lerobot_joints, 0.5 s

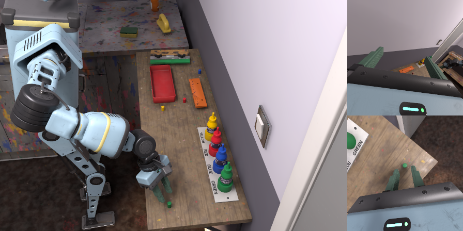R joints 36 108 -58 107 -107 43 66, 306 -659 962, 26 -29 -92, -73 -68 1, 32. L joints 85 75 -55 126 91 -25 -165, 473 211 1313, 68 -73 -11, -72 -68 13, 110. Torso joints 505. Base. Camera 178 -1293 1898, 18 72 -68, 97 -24 0
{"right_j1.pos": 35.9, "right_j2.pos": 108.1, "right_j3.pos": -58.5, "right_j4.pos": 106.9, "right_j5.pos": -107.3, "right_j6.pos": 42.8, "right_j7.pos": 65.6, "right_grip.pos": 29, "left_j1.pos": 85.1, "left_j2.pos": 75.3, "left_j3.pos": -55.3, "left_j4.pos": 125.6, "left_j5.pos": 90.6, "left_j6.pos": -24.6, "left_j7.pos": -164.8, "left_grip.pos": 100, "t1.pos": 505.0, "forward.pos": 0.0, "left.pos": 0.0, "turn_left.pos": 0.0}

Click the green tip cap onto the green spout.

{"right_j1.pos": 34.5, "right_j2.pos": 103.3, "right_j3.pos": -59.1, "right_j4.pos": 102.2, "right_j5.pos": -109.9, "right_j6.pos": 41.4, "right_j7.pos": 65.6, "right_grip.pos": 29, "left_j1.pos": 85.1, "left_j2.pos": 75.3, "left_j3.pos": -55.3, "left_j4.pos": 125.6, "left_j5.pos": 90.7, "left_j6.pos": -24.5, "left_j7.pos": -164.8, "left_grip.pos": 100, "t1.pos": 505.0, "forward.pos": 0.0, "left.pos": 0.0, "turn_left.pos": 0.0}
